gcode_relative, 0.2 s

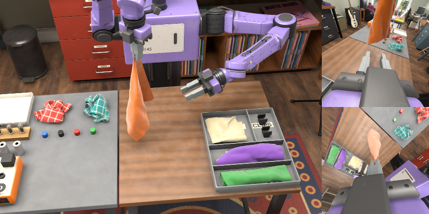R 475 -100 402, 0 1 -100, -66 -75 -1, 2. L 447 70 182, 27 -92 -27, -96 -28 0, 31. Base. Camera 1461 -80 1177, -69 4 -72, 8 100 -2

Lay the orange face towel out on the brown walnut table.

T1 G91 G1 X-0.2 Y-0.1 Z0.4 A0.1 B-0.1 C-6.4 S2.9
T2 G91 G1 X-0.3 Y-7.9 Z-2.7 A-0.4 B0.0 C-1.0 S30.9
